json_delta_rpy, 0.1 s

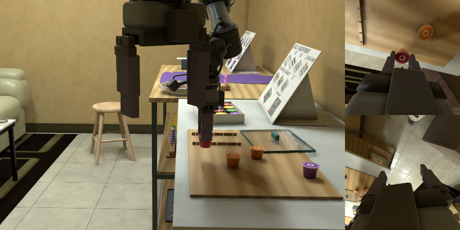R 578 -214 279, 0 0 -100, 0 -100 0, 94. L 220 173 83, 1 0 -100, 85 -53 1, 39. Base. Camera 1000 -517 389, -78 58 -24, 60 80 1

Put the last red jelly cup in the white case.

{"left": {"position": {"x": -17.2, "y": 14.0, "z": 2.0}, "grip": 0.40}}
